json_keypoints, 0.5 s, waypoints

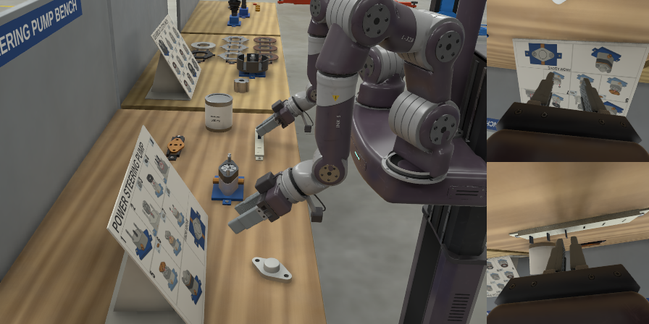R 367 -443 43, 77 -1 -64, 0 100 -1, 14. L 414 244 150, 75 -13 -65, 17 99 0, 52. Base. Camera 392 1104 729, 2 -89 -46, -100 -3 2
{"right": {"points": [275.3, -441.9, 120.1, 367.4, -459.5, 43.4, 367.5, -425.6, 43.1]}, "left": {"points": [324.3, 259.4, 227.9, 420.1, 279.4, 149.8, 408.0, 208.7, 149.8]}, "base": [0.0, 0.0, 0.000]}

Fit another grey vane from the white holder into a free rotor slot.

{"right": {"points": [279.7, -440.0, 115.3, 371.6, -451.9, 38.4, 371.8, -431.9, 38.2]}, "left": {"points": [324.2, 260.0, 227.8, 420.1, 280.0, 149.7, 408.0, 209.3, 149.7]}, "base": [-0.1, 0.0, 0.000]}
